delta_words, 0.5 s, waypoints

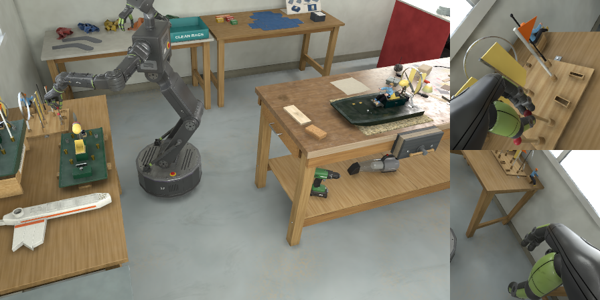R -698 937 2598, 0 100 -1, -66 -1 -75, 64, tips 15 7 124, 24 86 125, 6 87 126, -10 41 66, -21 39 59. L -950 1099 1770, 0 100 0, 98 0 -21, 6, tips 16 -34 125, 24 -53 125, 6 -57 126, -10 -40 61, -21 -40 55. Base. Camera 1231, 1 62 78, 100 -1 0

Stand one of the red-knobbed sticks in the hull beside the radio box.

R right 0 open 1t500500500m500501500r500500500l499500500 L right 6 up 76 near 10 ccw 8 close 6t501483494i498505497m500510495r500499496l500499497 B500500500
